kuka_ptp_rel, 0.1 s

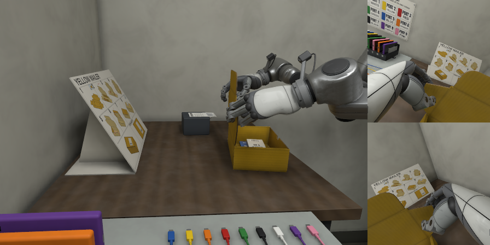R joints 16 13 -21 97 2 -45 86, 718 -133 172, 45 69 -56, 84 -55 0, 31, tips 15 27 134, 26 73 135, 7 74 136, -11 44 71. L joints 25 38 -47 95 -7 -37 128, 720 156 171, 45 -70 -56, -84 -55 0, 26, tips 15 -30 134, 26 -72 135, 7 -71 135, -11 -43 71. Torso joints 858. Base. Camera 799 795 315, 10 -96 -26, -99 -10 1

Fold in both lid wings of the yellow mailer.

R: PTP_REL {A1 0.05, A2 -0.07, A3 -0.02, A4 0.06, A5 -0.07, A6 -0.14, A7 0.02}
R: GRIP(28.1)
R: SET_thumb({thumb_x 0.4, thumb_y 2.6, thumb_z 0.0})
L: GRIP(25.8)
